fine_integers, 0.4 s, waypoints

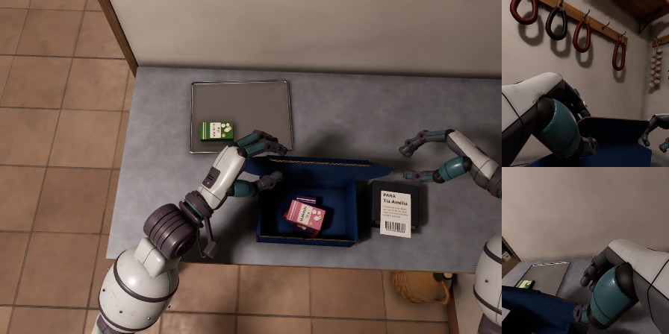R 966 -344 228, 1 73 -68, 100 -2 0, 36, tips 21 30 153, 30 86 155, 6 87 155. L 929 -36 285, 33 -84 -43, -78 2 -63, 36, tips 22 -30 153, 30 -86 154, 6 -86 154. Base. Camera 633 12 1044, 35 0 -94, 3 -100 1
96648,-34387,22844,-17596,-17227,-7581,3647,2141,2964,15326,2991,8637,15455,614,8666,15465,92927,-3640,28537,13747,-20694,15279,3569,2201,-3019,15322,2973,-8630,15449,578,-8626,15444,0,0,0

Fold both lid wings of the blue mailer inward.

96646,-34379,22844,-17597,-17227,-7580,3641,2170,2967,15322,2993,8624,15510,611,8658,15468,94094,1829,27745,15196,-19298,12307,3658,2200,-2961,15339,2974,-8598,15440,573,-8649,15440,-8,4,2
